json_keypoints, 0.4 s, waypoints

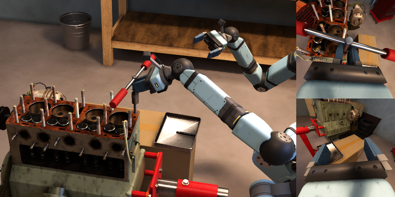R 571 -179 987, 66 75 -7, 72 -61 33, 94. L 745 406 1118, 87 -3 -50, -4 -100 0, 17. Camera 440 1823 2032, 16 -82 -56, -98 -20 2
{"right": {"points": [491.4, -268.9, 995.2, 529.7, -144.8, 967.6, 611.9, -214.0, 1005.8]}, "left": {"points": [641.1, 410.2, 1177.2, 744.3, 387.9, 1117.5, 745.8, 424.5, 1117.6]}}

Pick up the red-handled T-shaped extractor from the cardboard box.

{"right": {"points": [490.7, -269.2, 995.5, 529.1, -145.0, 968.0, 611.2, -214.3, 1006.2]}, "left": {"points": [639.8, 410.0, 1170.2, 743.6, 395.9, 1110.8, 744.4, 415.9, 1110.9]}}
